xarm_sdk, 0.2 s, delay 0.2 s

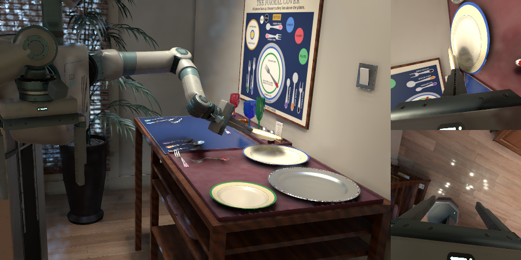R 274 -551 221, 0 0 -100, -77 -64 0, 128. L 686 385 113, 78 46 -43, -37 -22 -90, 3. Base. Camera 625 -1240 532, -9 96 -26, 99 11 4
right.set_servo_cartesian([274.4, -550.8, 221.5, -179.9, 0.1, -50.1])
right.set_gripper_position(850)
left.set_servo_cartesian([686.0, 385.3, 113.3, -115.4, -0.2, -59.2])
left.set_gripper_position(17)
base.move(0.0, 0.0, 0.0)

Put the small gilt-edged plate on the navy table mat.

right.set_servo_cartesian([274.3, -550.8, 221.5, -180.0, 0.1, -50.1])
left.set_servo_cartesian([629.9, 496.5, 113.2, -114.8, 0.2, -48.3])
left.set_gripper_position(0)
base.move(0.0, 0.1, 0.0)
